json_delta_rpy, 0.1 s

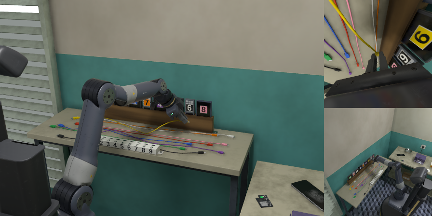R 637 -233 932, 45 -41 -79, 88 35 32, 10. Base. Camera -868 -686 1639, 87 32 -38, 34 -94 -2

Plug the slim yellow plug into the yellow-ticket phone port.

{"arm": {"position": {"x": 1.3, "y": 2.5, "z": 5.2}, "rotation": {"roll": 2.7, "pitch": -1.1, "yaw": -2.6}, "grip": 0.00}}
